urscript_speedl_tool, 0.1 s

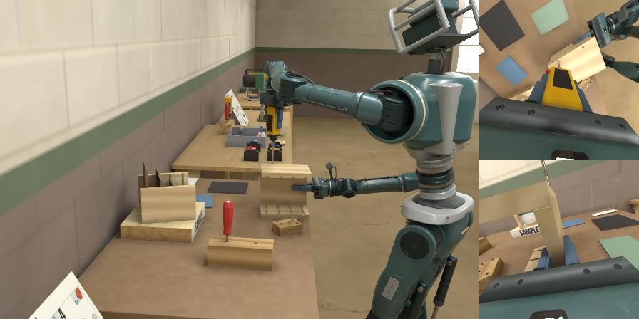R 223 589 1837, -100 -1 2, 2 1 100, 18. L 134 345 1839, 0 100 1, 71 0 -71, 42. Base. Camera 680, 0 25 97, 100 -1 0

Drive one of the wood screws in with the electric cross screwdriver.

speedl(in_tool([0.000, 0.000, 0.000, 0.00, 0.00, 0.00]), a=5) # right
rq_move(255) # right
speedl(in_tool([-0.003, 0.005, 0.006, 0.00, 0.00, 0.00]), a=5) # left
rq_move(181) # left
set_base([0.000, 0.000, 0.00])
